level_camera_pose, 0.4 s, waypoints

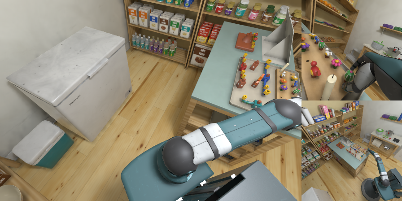R 863 710 399, 20 92 35, 98 -19 -5, 29, tips 15 17 125, 15 77 126, 6 43 74. Base. Head -29 54. Camera 768, 0 81 58, 100 0 0
R716677350520592535598481495029t500500500i500500500m500500500 B500500500 E500500

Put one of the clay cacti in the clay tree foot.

R716678350520592535598481495016t500508500i500489500 E501500
